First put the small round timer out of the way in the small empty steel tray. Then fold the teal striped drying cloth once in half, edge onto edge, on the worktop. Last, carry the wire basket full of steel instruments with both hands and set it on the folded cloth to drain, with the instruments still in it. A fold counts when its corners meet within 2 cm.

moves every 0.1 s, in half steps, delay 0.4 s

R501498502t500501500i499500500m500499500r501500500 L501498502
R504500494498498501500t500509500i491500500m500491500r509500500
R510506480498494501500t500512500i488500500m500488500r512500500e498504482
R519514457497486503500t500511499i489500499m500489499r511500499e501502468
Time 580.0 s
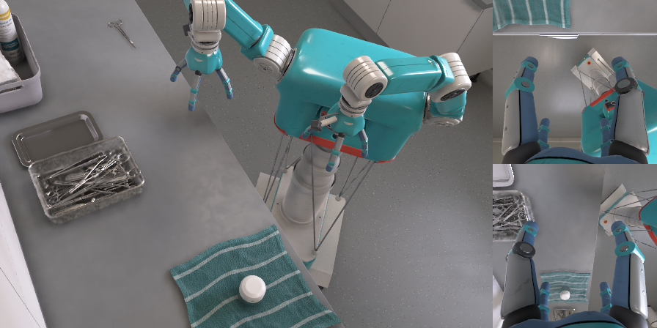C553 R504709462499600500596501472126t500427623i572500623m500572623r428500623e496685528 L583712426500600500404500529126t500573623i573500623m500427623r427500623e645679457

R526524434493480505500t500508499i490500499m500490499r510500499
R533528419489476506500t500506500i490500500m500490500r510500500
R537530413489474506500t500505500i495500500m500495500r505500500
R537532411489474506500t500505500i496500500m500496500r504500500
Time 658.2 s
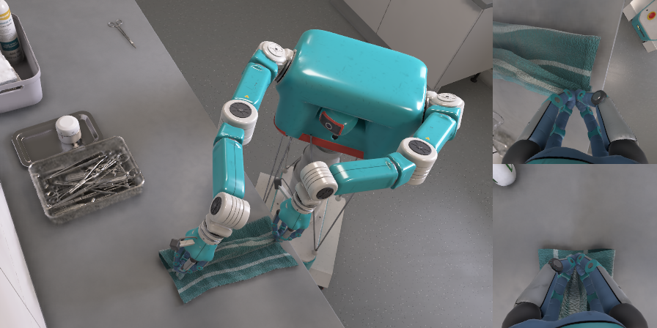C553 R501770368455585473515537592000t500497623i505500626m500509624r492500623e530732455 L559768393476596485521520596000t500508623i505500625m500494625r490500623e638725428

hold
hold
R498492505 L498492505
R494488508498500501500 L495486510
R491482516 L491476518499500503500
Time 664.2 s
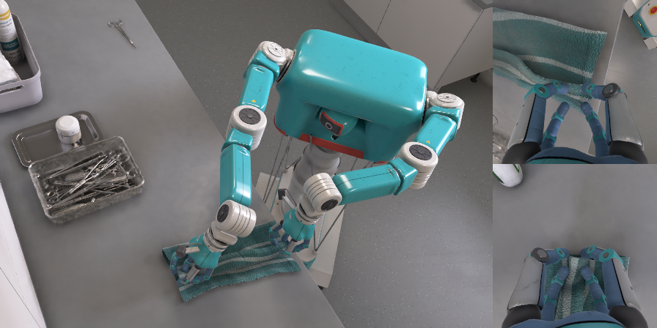C553 R502772365451582470513541590029t500479623i521500623m500522623r478500623e534734453 L562771388476596485521520596030t500522623i522500623m500478623r478500623e640727427

R497474510501500497500 L496474512498500501500t500508504m500490505r489500505
R491476518 L491476518499500503500i509500504m500491504
R485478524502500495500 L487482524498500505500
R481484530502500495500 L485486529498500505500
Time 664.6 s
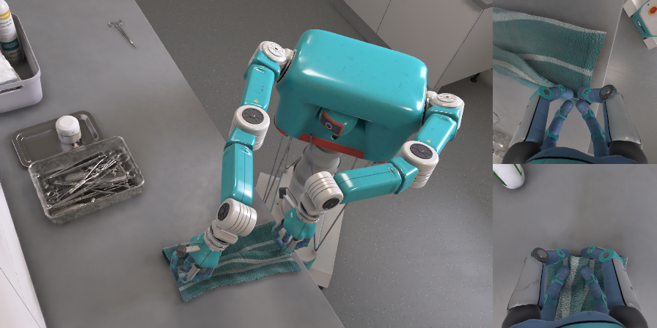C553 R502769365451582470513541590028t500480623i521500623m500521623r479500623e537733453 L562768388476596485521520596010t500513620i510500618m500489618r491500618e639725428

R489488523503500497500 L489490523497500503500
R493494517501500497500 L493492515497500503500
R498496507
L501496502
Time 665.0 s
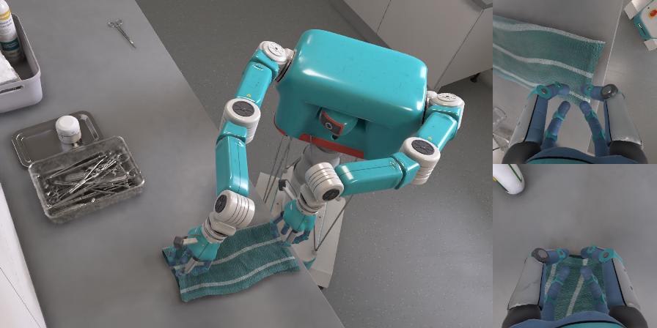C553 R500764369453584471514539591028t500480623i521500623m500521623r479500623e524729457 L559764392474595484521522595027t500521623i520500623m500480623r480500623e640723428

hold
hold
R491492511499506498500t500496500i504500500m500504500r496500500 Lt500504500i504500500m500496500r496500500
R478486522497512497500 Li505500500
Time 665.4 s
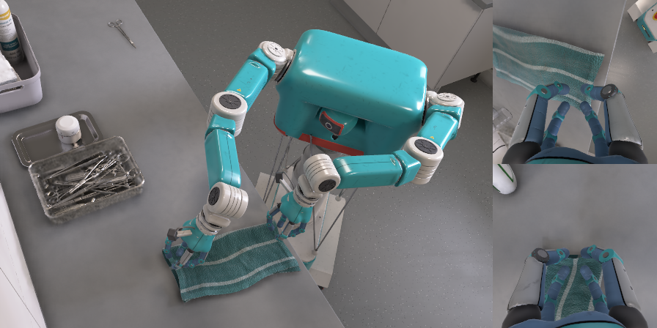C553 R498764372454584472515538591028t500480623i521500623m500521623r479500623e521729459 L558763395472594482520524595028t500521623i520500623m500479623r480500623e641722428

R463478538494518494500 Li504500500
R448474550490526491500 Lr498500500
R439470557490530489500t500499500
R437468562490532489500
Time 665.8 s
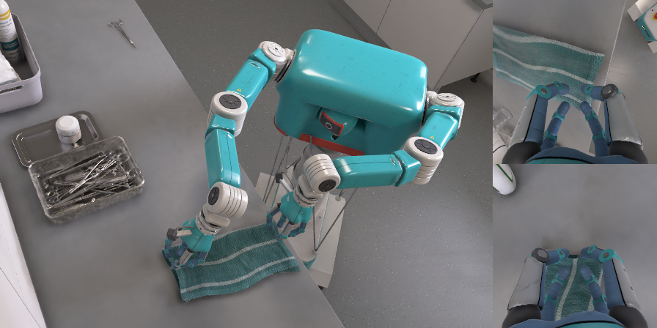C553 R497763373454585473518538591031t500478623i522500624m500523623r478500623e518728460 L558763395472594482520524595031t500523624i522500623m500478623r478500623e641722428

R437470562490534489500
R437472562489534487500
R436480560490532489500
R435486563490532489500
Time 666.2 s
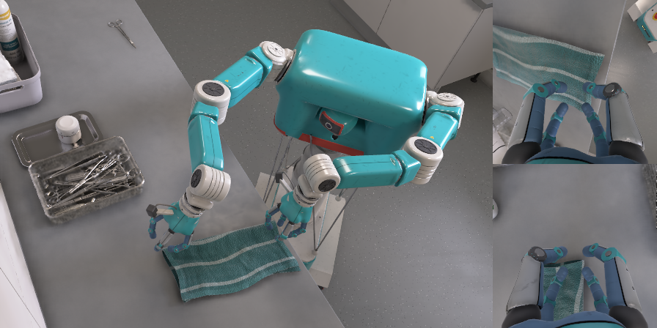C553 R485758384455586476538542582036t500476623i525500624m500525623r475500623e505725469 L558763395472594482520524595036t500525624i525500623m500476623r476500623e641722428

R439492562490532489500
R437496562490532489500
R436500560490532489500
R436498560490534489500
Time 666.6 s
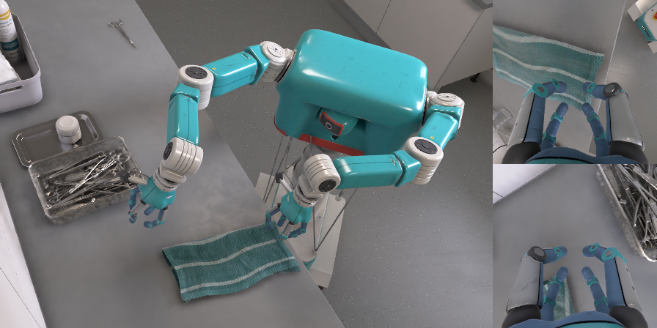C553 R471753397458588480561544566036t500475623i525500624m500525623r475500623e495724480 L558763395472594482520524595036t500525624i525500623m500476623r475500623e641722428

R437498562490534489500
R439498562490532489500
R437500562490532489500
R437498562488532489500
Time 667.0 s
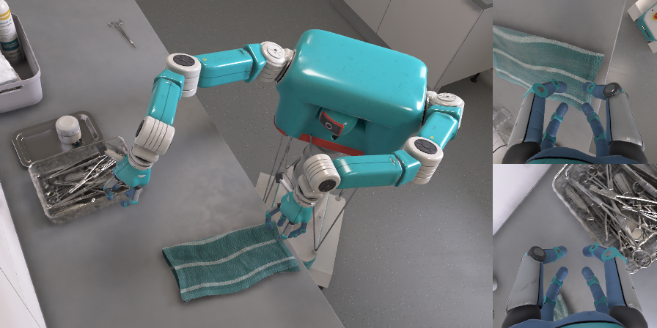C553 R456753410462591483579542545036t500475623i525500624m500525623r475500623e487724490 L558763395472594482520524595036t500525624i525500623m500476623r475500623e641722428

R438498560488532489500
R436498560490532489500
R437500562490532489500
R437500562490532489500
